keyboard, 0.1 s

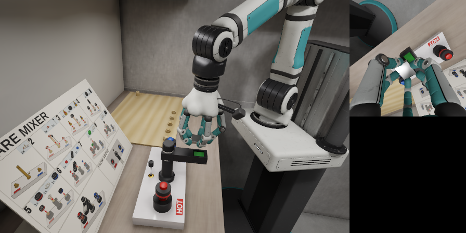R 86 323 471, -1 100 1, -99 -1 10, 41, tips 0 -30 146, 20 -7 146, 16 22 146, -16 22 146, -27 -9 146. Base. Camera 501, 3 48 88, 100 -7 0

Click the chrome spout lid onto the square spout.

> d2 f4 s4 q1 x15
